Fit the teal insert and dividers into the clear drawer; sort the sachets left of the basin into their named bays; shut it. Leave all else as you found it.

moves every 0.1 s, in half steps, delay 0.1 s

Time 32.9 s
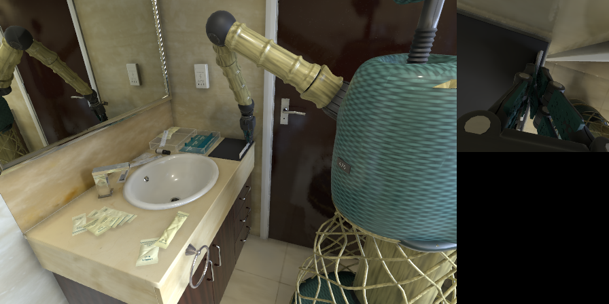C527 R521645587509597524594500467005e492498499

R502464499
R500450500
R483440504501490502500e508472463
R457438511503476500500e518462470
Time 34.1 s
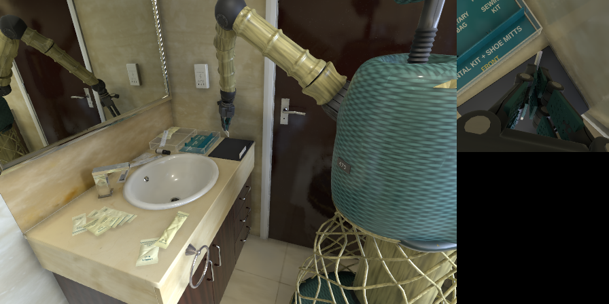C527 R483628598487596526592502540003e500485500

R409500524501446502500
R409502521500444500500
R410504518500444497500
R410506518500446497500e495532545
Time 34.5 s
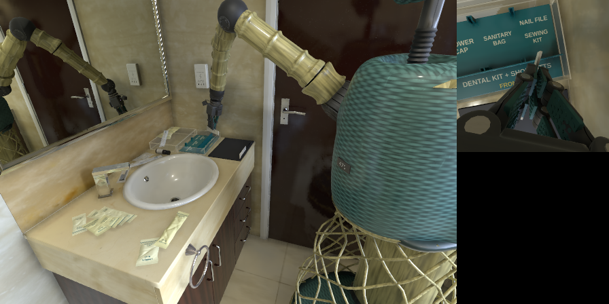C527 R462628603478596519567501574003e502487510

R414508517499448498500
R421510517498450497500
R440518513499460498500
R466532504500478500500
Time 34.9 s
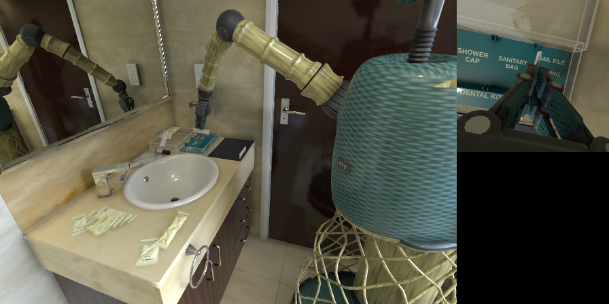C527 R446630607476597510538500593003e500496518

R487528502500492503500
R499514498
hold
hold
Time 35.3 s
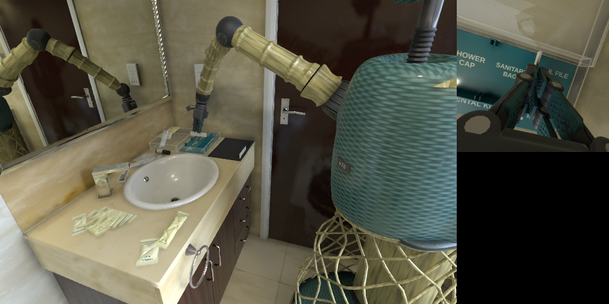C527 R441636608475597507528500596003e499501523

hold
hold
R501500502
R501502502
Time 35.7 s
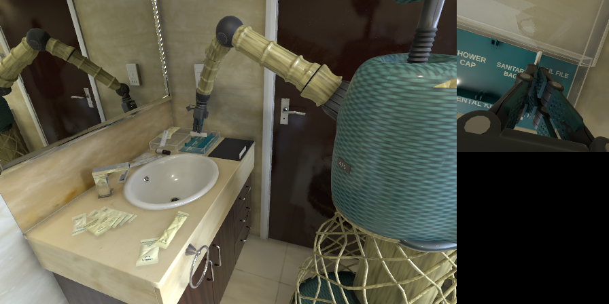C527 R441636607475597507528500596003e499501523

R502506503
R502508503502500499500
R501508504
R498506501
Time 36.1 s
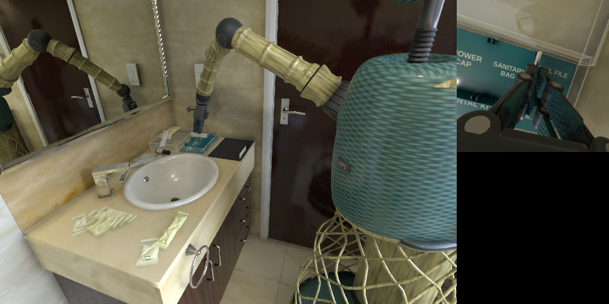C527 R441637608476597508528500596003e498503523

R500508500
R503512500
R502510499
R500508497
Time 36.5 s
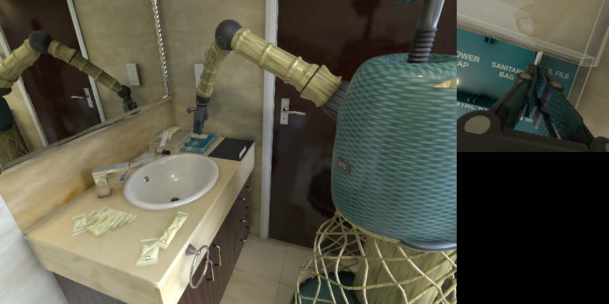C527 R441639609476597508528499596003e498504524

R500508497
R502510499
R502508499
R502506499e503502508
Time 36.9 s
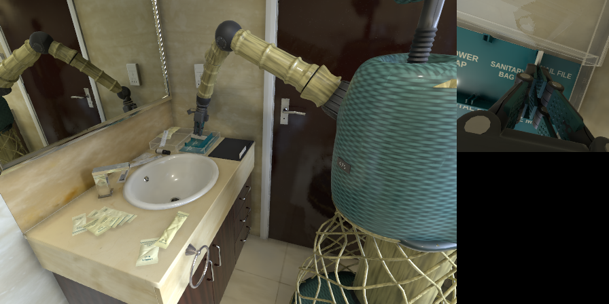C527 R442641609476597508528499596003e498505525

R502498499
hold
hold
hold
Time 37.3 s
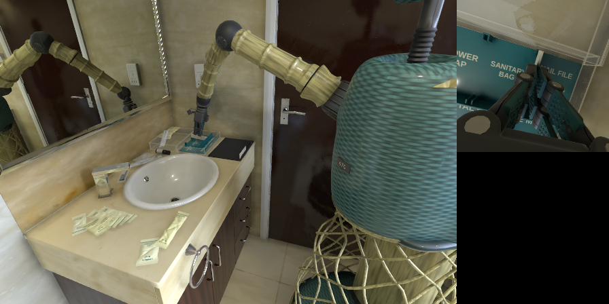C527 R442642609476597508528500596003e498505525

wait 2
R503496500
R503494500
R503494500
R500494500500498500500
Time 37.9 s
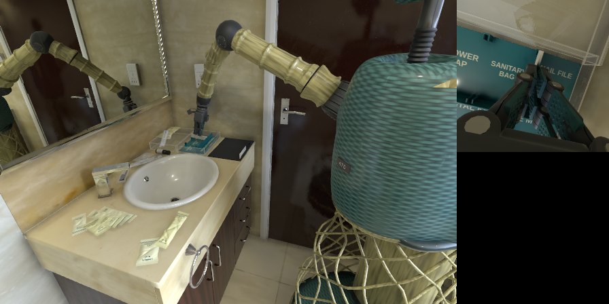C527 R442641609476597508529500596003e498504525

R501496502
R501500502
R503504500
R504506499
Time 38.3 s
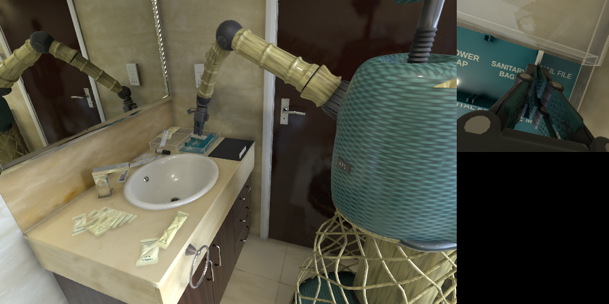C527 R442641609476597507528500596003e498504526

R503508500
R503508500
R502498499
hold
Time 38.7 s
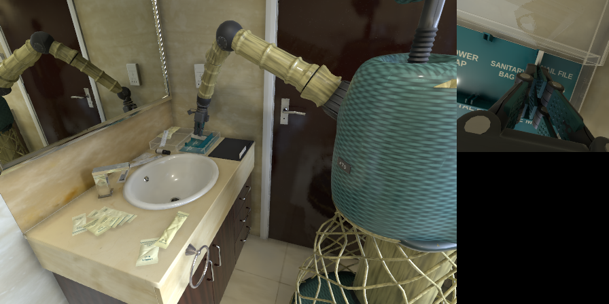C527 R442642609475597507528500596003e498505526

hold
hold
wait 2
R501498502
R501496502
